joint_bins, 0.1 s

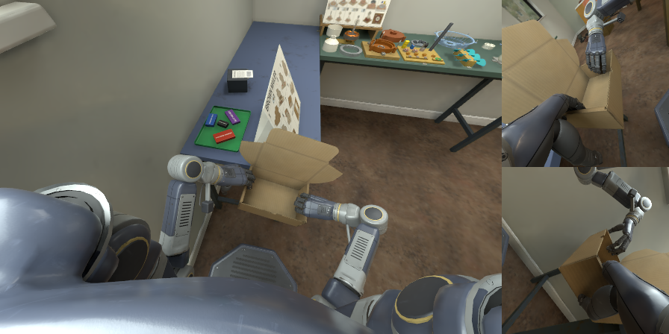R joints 42 -7 -16 99 58 -100 -124, 357 -134 714, 41 33 -85, -14 94 29, 2, tips 17 41 122, 22 59 127, 2 57 127, -13 57 123, -30 56 111. L joints -3 -4 5 125 33 -96 -55, 347 114 799, 10 1 -100, -47 88 -3, 77, tips 15 0 125, 20 -89 126, 3 -95 125, -11 -102 119, -30 -91 109. Torso joints 509. Base. Head 12 57. Camera 100 14 1357, 53 11 -84, 20 -98 0

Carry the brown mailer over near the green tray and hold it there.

128 128 128 128 128 128 128 0 128 128 128 128 128 128 128 128 128 128 128 128 128 128 128 128 129 128 128 128 128 128 202 128 128 128 128 128 128 128 128 128 128 127 129 129 130 129 128 128 128 128 128 128
